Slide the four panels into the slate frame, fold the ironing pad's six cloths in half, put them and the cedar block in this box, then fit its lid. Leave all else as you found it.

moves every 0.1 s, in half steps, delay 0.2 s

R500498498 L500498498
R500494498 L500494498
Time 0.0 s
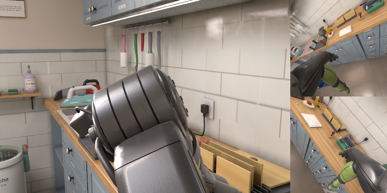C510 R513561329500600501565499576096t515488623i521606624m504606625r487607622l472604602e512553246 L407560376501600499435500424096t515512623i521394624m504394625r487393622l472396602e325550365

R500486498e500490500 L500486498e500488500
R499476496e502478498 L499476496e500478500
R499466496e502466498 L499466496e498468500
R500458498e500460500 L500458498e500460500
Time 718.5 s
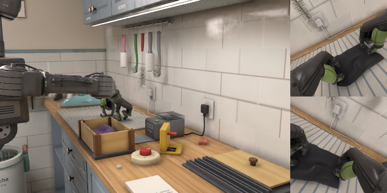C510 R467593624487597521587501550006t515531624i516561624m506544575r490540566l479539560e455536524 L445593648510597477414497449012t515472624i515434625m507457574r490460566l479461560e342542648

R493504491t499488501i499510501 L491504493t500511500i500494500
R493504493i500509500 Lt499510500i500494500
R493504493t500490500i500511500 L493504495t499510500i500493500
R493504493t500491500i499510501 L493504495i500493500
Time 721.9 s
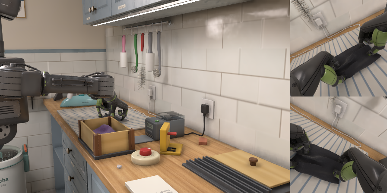C510 R462593621487597522587500550013t515528624i515570625m506543571r490541564l479539557e457536522 L441593645511597477414498450020t516479625i515430625m507457572r491459564l479461558e337542649

Rt500494501i500504501m500500501l500500501 Lt498502501i499494501m500500501
Rt499478503i499519502m500500502r500500502l500500501 Lt498517502i499480502m500500502r500500502l500500501
Rt500465501i500531500m500500502l500500502 Lt499530499i500468499l500500502
R499506496500500500500t500465497i500533497m500500502 L498506498t499532497i501473498
Rt500473494i501526494r500499501 L498504498t499526495i501477495
Rt499481493i501515494 L498502498502500500500t499520494i501481494
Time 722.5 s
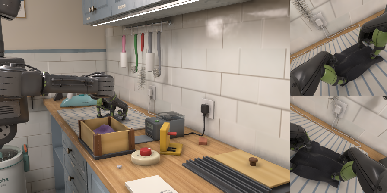C510 R462593621487597522587500550050t516503627i515593627m506543573r490541565l479539559e457536522 L441593645511597477414498450051t516498626i515407626m507457574r491459566l479461559e338542649

Rt498488495i500509496 Lt499521493i501479493
R497498496500500498500 L497502496t498513494i500493497
R499498496t500504502i500504498 Lt498506497i499504502
R498500498t500508504i499501500 Lt499501499i499507503
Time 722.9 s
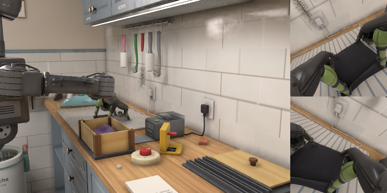C510 R462594621487597521587500550082t515480619i516610622m506543574r490540566l479539560e457536521 L441594645511597478414498450082t516519620i516387620m507457574r491459566l479461560e337542649

Ri499496501 Lt501493503i500507503
Rt500506502i499495502 Lt501490504i500506502
R499502496t500506502i500495502 L497500496t501491504i500505502
R497502494t500506502i500496502 L495502495t500495502i500505502
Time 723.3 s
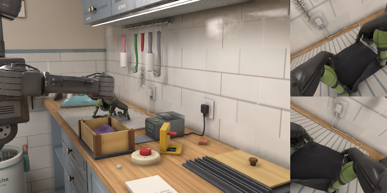C510 R461594621488597521586500550077t515484622i515609622m506543574r490540566l479539560e457536522 L441594645512597478414499450078t515517621i515393623m507457574r491459566l479461560e337542649

R495502495t500506502i500496502 L493502495
R495502495t500506502 L493504495t500498501
R493504495i500496502 L493504493
R493504493 L493504493i499504501
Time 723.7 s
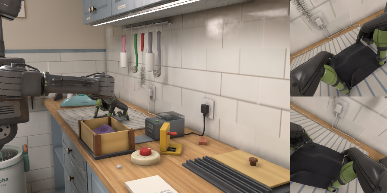C510 R461594620488597521587500550072t515487623i515606623m506543574r490540566l479539560e457536521 L440594645512597478414499450071t515512623i516394624m507457574r491459566l479461560e336542649

R493502493 L493504493
R491504493 L493504493
R491504493 L493506493t499502499
R491502493t500499500 L491504493i500502501
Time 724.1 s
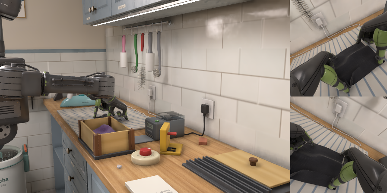C510 R460593620488597521587500550067t515491624i515603625m506543574r490540566l479539560e457536521 L439594644512597478414499450069t515510624i515395624m507457574r491459566l479461560e335542649

R491502493t500497499i500501499 L491504491t499503499
R491504493t500496499i500502499 L491504493
R493502493t499496499i500503499 L493504493
R493502493t499496499i500504499 L493504493i500505501
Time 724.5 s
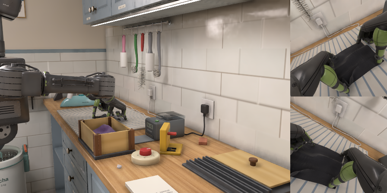C510 R459593619488597521587500550066t516492624i515602625m506543574r490540566l479539560e457536520 L438594643512597478414499450073t515513623i515393623m507457574r491459566l479461560e334542649

R493502495t499496499i500504499 Lt501499500
Rt499497499 L495504495
hold
Li500506502
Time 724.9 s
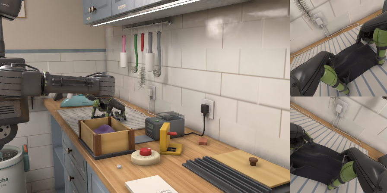C510 R458593618488597521587500550072t515488623i515606624m506543574r490540566l479539560e457536520 L437594643512597479414500450073t515513623i515393623m507457574r491459566l479461560e333542649

Li500508502
Li500510503
Li500511503
Li500512503
Rt499500500 Li499512503
Li499512503
Rt499501500
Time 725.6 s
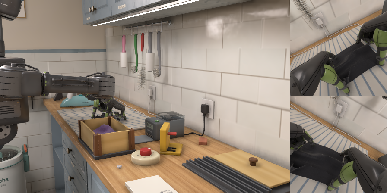C510 R458594618488597521587500550073t515487623i515606624m506543574r490540566l479539560e457536520 L437594643513597479414500450070t516512623i516398624m507457574r491459566l479461560e333542649

hold
hold
Li500509502
hold
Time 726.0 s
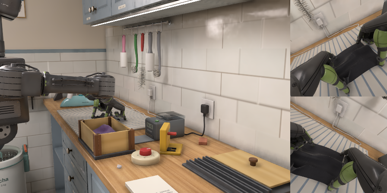C510 R458594618488597521587500550073t515487622i515606624m506543574r490540566l479539560e457536520 L437594643513597479414500450069t516512623i515400625m507457574r491459566l479461560e333542649

hold
Rt500502500
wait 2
R500498498499500504500i499500500 L495504495497500507500
R502496498497500507500t500502500 L495500495494500511500
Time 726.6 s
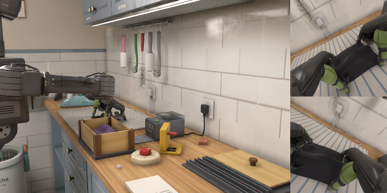C510 R458594618488597521587500550072t515488622i515606624m506543574r490540566l479539560e457536520 L437594643513597479414500450069t516512623i515400625m507457574r491459566l479461560e333542649

R502494498494498511500t500501501 L495498495490500516500
R504494499492498515500t500499501i500499501 L495498495491500518500
R504496499494500513500 L495498495493500517500
R502498498495500509500i500498501 L495500495494500513500t501501500i500507501
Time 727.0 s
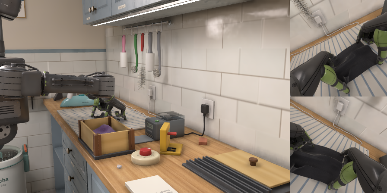C510 R458592618480596517586509551072t515488623i515606623m506543574r490540566l479539560e457535521 L436592643504596474414490450068t516512623i515401626m507457574r491459566l479461560e336541649

R498500498497500507500 L497504494495500509500t499501500
Lt499500500i500506501
R497502496 L495506495
hold
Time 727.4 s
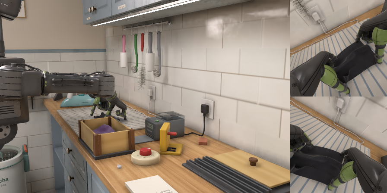C510 R458592618477596516586512550072t515488623i515607623m506543574r490540566l479539560e457535521 L436592642501596472415486450068t515512623i515402626m507457574r491459566l479461560e338540649

Ri500497501
R500502498 L497506494
R502502498 L499504496
R502502500 L504504499
R506500501 L511504502i500506501
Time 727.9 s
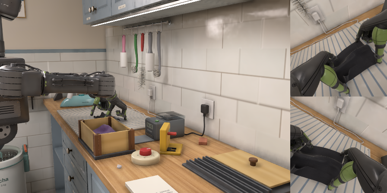C510 R458592619477596516586512550071t515488623i515606624m506543574r490540566l479539560e457535521 L436592642501596472415486450068t515512623i515402626m507457574r491459566l479461560e338540649

R509500503 L515504504
R511502504 L515504504
R513502504 L517504505i501498500
R512502502i500503499 L519502505
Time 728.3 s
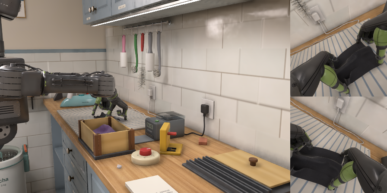C510 R460592620477596516585512550069t515488623i515602625m506543574r490540566l479539560e456535522 L439592644500596472415486450063t515512623i515412627m507457574r491459566l479461560e341541648

R512502502i500504499 L519502505i500493499
R513500504i500505498 L517502505i500493499
R512500502i500505498 L515502506i500492499
R511500502 L513502504i500492499
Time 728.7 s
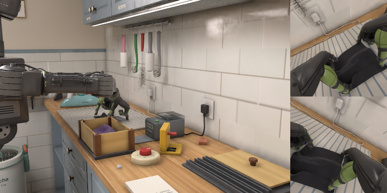C510 R463592621477596516585513550070t515488623i515603625m506543574r490540566l479539560e456535523 L443592646500596471415485450064t515512623i516409627m507457574r491459566l479461560e344541648

R506500501i499506498 L509502503i499493498
Ri499507497 Li499494498
Ri499507497 Li499494498
R502500498 L502500498i499495499
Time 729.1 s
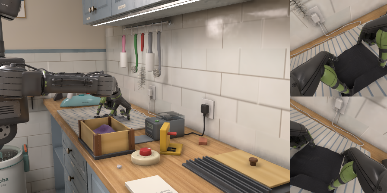C510 R464592621476596516585513550071t515488623i515605624m506543574r490540566l479539560e455535524 L444592646500596471415485450066t515512623i516405626m507457574r491459566l479461560e346541647

Ri500506498
hold
Li500499500
hold
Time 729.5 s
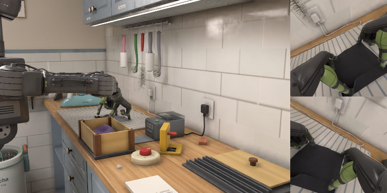C510 R464592621477596516585513550072t515488623i515608623m506543574r490540566l479539560e455535524 L445592646500596471415485450068t515512623i515402625m507457574r491459566l479461560e347541647

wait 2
Ri499501500
hold
Ri499500500
Ri500499500
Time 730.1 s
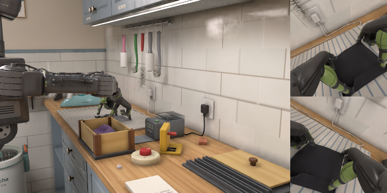C510 R464592622477596516585513550073t515488623i515608623m506543574r490540566l479539560e455535524 L445592646500596471415485450067t515512623i515402626m507457574r491459566l479461560e347541647

hold
Ri500499501
Ri499498501
Ri499497501
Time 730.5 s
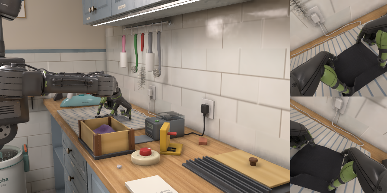C510 R464592622477596516585513550073t515488623i515608622m506543574r490540566l479539560e455535524 L445592647500596471415485450067t515512623i515402626m507457574r491459566l479461560e346541647

hold
Li500498499
Ri500497501
Ri500496501
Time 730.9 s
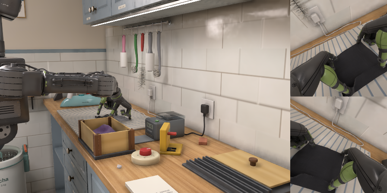C510 R464592622477596516586513550072t515488623i515607623m506543574r490540566l479539560e455535524 L445592647500596471415485450068t515512623i515402625m507457574r491459566l479461560e346541647

Ri500494502
Ri500494502 Li500499500
Ri500493502 Li500500501
Ri500493502 Li500501500
Ri500493502 Li500501500
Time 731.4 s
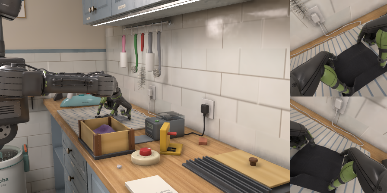C510 R464592622477596516586512550070t515488623i515604624m506543574r490540566l479539560e455535524 L445592646500596471415485450068t515512623i515402625m507457574r491459566l479461560e346541647

Li500500499
Ri500494501
hold
Ri500495501 Li500501501
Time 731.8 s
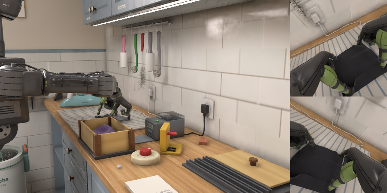C510 R464592622477596516586512550069t515488623i515600625m506543574r490540566l479539560e455535524 L445592647500596471415485450067t515512623i516403625m507457574r491459566l479461560e347541647

Li500502501
Ri500495501 Li500503501
hold
Ri500495501
Ri500495501
hold
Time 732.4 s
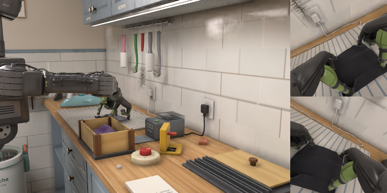C510 R464591622477596516586512550067t515488623i515596626m506543574r490540566l479539560e455535524 L445592647500596471415485450067t515512623i516403626m507457574r491459566l479461560e346541647

Ri500495501
Ri500495501
hold
Ri500495501
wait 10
Ri501496501
hold
hold
Ri500496501
Ri500497501
hold
Rt500501500i500496500 Lt500499501i499504501
R497498496i500497500 L499498496
R495496497t500503501i500495501 L497494496t500496501i499507501
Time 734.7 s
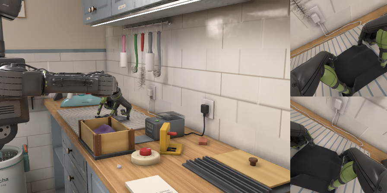C510 R464591621477596516586512550066t515489623i516596626m506543574r490540566l479539560e455535524 L445592647500596471415485450067t515512623i515403626m507457574r491459566l479461560e346541647

R497490496i499496501 L497490496i500507501
R498484498t500506501i499499500 L500484498t500493501i500499500
R500482498t500511502i500497500m500500499r500500499l500500499 L499480496t500494502i500498500l500500499
R497484496t500505500i500503498m500500501r500501500l501500500 L499482496t500497500i500497498l501500500
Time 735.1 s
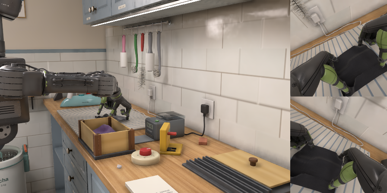C510 R464590622477596515586513550060t515493624i515592627m506543574r490540566l479539560e455534524 L445590647499596471415484450059t515507624i515409627m507457574r491459566l479461560e346540647

R497488494500498498500t500499500i500506499 L497486496502498498500t500499500
R497492494502498498500t500503500i500499500m500500499r500500499 L495490497501496496500t500499499i500500499
R495494495502498498500t500503499i500498499m500501500r500499500 L495494497501496496500t500498499
R495496493503496495500t500502499i500498499 L495498495504496497500t500497499i500503500
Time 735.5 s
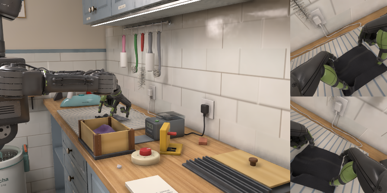C510 R464588621477596516585512551056t515498625i515595626m506543574r490541566l479539559e456533523 L444588646501596472415486449056t515503625i515406625m507457574r491459566l479461560e345539648

R495498493503496495500t500502499i500499499m500500501r500500501 L493498497504498497500t500496500
R495498493501496496500t500501500 L493498497503498495500t500494500i500504500
R495498495501496496500t500507501i500492501m500500499r500501499l500500499 L495496495503496495500i500504500
R495496495504498497500t500506500i500495500m500500499r499500500l499500500 L495496495503496495500t500490500i500509500m500499498r499500498l500500498
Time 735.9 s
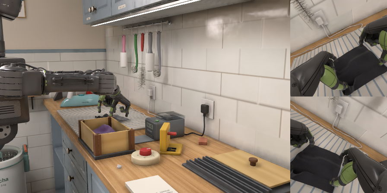C510 R463588620480597516584509554051t515502624i515591625m506544575r490540566l479539560e457533522 L443588646504596474416489447050t515498624i515410625m507457574r491459566l479461560e343540648

R495496495504498497500t500506500i500495500r500500499 L493498497501496496500t500497500i500503500m500499501r499501500l499500500
R493498495503496495500t500502500r500500501 L493498497501496496500t500492500i500507500m500500499r500500499l500500499
R495498493501496496500t500503500i500496500r500501500l501500500 L495496495503496495500t500499500i500499500m500500501r500500501l500500501
R495498493501496496500t500508500i500491500m500500498r500500498l501500498 L495496495t500499500i500502500
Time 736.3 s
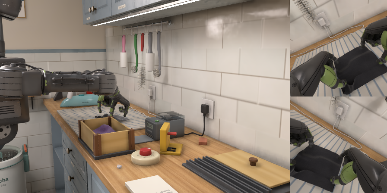C510 R462588620482597518583506555041t515508624i515585625m506544574r490540566l478539559e458533520 L442588646508597475417493444040t515491624i515416625m507456573r490460565l478461559e340540649

R495496495t500501500i500498500m500500501r500499500l501500500 L495498495504498497500t500499500
R495498495504498497500t500506500i500494500m500500499r500500499l500500499 L493498497503496495500t500499500i500502500
R495498493503496495500t500501500i500501500m500500501r500500501l500500501 L493498497501496496500t500493500i500508500m500500499r500500499l500500499
R495502493t500503500i500499500m500500501 L495500497501498496500t500499500i500501500m500500501r500500501l501500500
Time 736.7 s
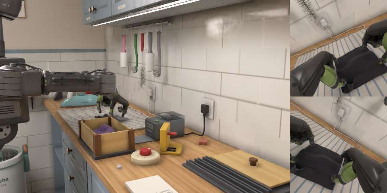C510 R461587620484597519582502558033t515513625i515578625m506544573r490540565l479539559e458533519 L441588646512597478419497442036t515488624i515419625m507456574r490460566l478461560e338540649

R497504496502498498500t500503499i500496499m500500501 L497504494502498498500t500493499i500506499m500500499r500500499l501500499
R497510496t500503500i500498500 L497510496t500497500i500501500m500500501r500500501l500500501
R499514496t500506499i500494499m500500499 L500514498t500496500i500506500m499500500r500500499l500499500
R500514498t499500500i500501500m500500501 L500514498t500500501i500499500m500500501r500500501l500500501
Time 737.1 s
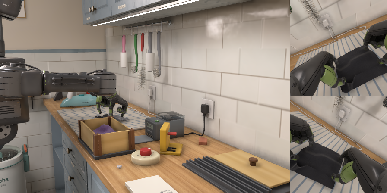C510 R460589619486597520581500559028t515517624i515575625m506544574r490540566l479539559e459534518 L441588646514597479420499440028t515483624i515424625m507456573r490460565l479461559e337541649

R500512498t500499500m500500501 L500510498t500501500
R497508496 L499508496
R497504496 L499504496
R499502496 L499502496
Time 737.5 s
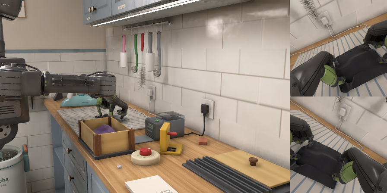C510 R460592619486597520581500559027t515518624i515575625m506544575r490540566l479539559e459535519 L441592646514597479420498440027t515482624i515424625m507456574r490460566l479461560e337543649

hold
hold
hold
R500498498
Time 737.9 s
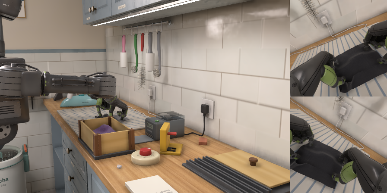C510 R460593619486597520581500559027t515518624i515576625m506544575r490540566l479539559e459536519 L441593646514597479420498440028t515483624i515424625m507456574r490460566l479461560e337543648

R500500498
R497502496
R497502496
hold
R500504498
Ri499501501
hold
Rt499499501
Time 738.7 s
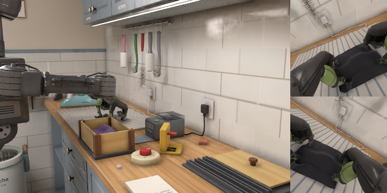C510 R460593619486597520581500559027t515517624i515575625m506544575r490540566l479539559e458536519 L441593646514597479420499440028t515483624i515424625m507456574r490460566l479461560e337543648

R497506496
Ri500502500
Rt500499500i500502500
Ri500502500
hold
L500496498
Ri500503500 L500494498498502502500
R499504496 L500490498497502507500
L502490498495500507500
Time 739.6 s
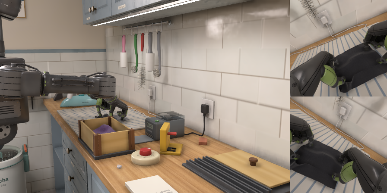C510 R460593619486597520581500559027t515518625i515576625m506544575r490540566l479539559e458536519 L441592646513597479420498441028t515483624i515424625m507456574r490460566l479461560e338543648

L502488498495500507500
Rt500498499 L499488496495502509500
L500488498493502509500
L500488498493502509500
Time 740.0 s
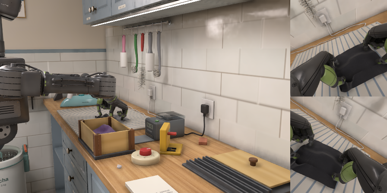C510 R460593619486597520581500559027t515518625i515576625m506544575r490540566l479539559e458536519 L441591646508597475419492442028t515483624i515424625m507456574r490460566l479461560e340541648

Rt500499500i499503500 L502486498493502509500
Rt500501500 L501488494495502509500
R500504498t500501501 L497490494495502509500
L494490491493502509500e514486500
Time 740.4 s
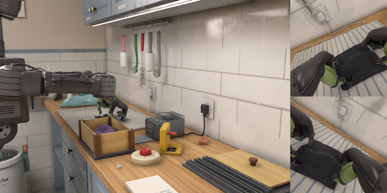C510 R460593619486597520581499559029t515516624i515576625m506544575r490540566l479539559e458536519 L441588645501595470419483443028t515483624i515424625m507456574r490460566l479461560e343540648

R499504496 L494492487493500509500
L491496483495502509500
Rt500501500 L489496483495502509500
Ri500502501 L489494483493502509500
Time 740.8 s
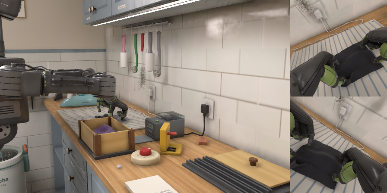C510 R460593619486597520581500559028t515517624i515577625m506544575r490540566l479539559e458536519 L439587643493594466420474446028t515483624i515424625m507456574r490460566l479461560e345538648

L492494485493502509500
L491496483493502509500
L491496483493500509500
Ri500502500 L489498483495500509500
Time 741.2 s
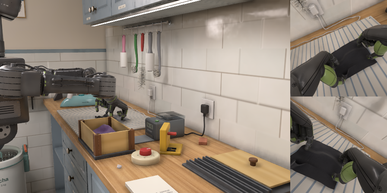C510 R460593619486597520581500559028t515517624i515577626m506544575r490540566l479539559e458536519 L437586640487592462421467448028t515483624i515424625m507456574r490460566l479461560e347537648

L488502486497502507500
L487510484
L485516484
L481516483
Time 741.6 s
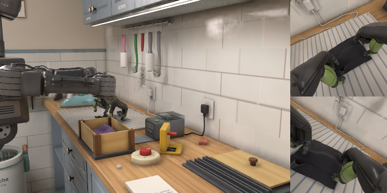C510 R460593619486597520581499559028t515517624i515576626m506544575r490540566l479539559e458536519 L434587636482589459423461450028t515483624i515424625m507456574r490460566l479461560e346537648

L477508483
L475502484
Rt500501500 L475498482
L475498482
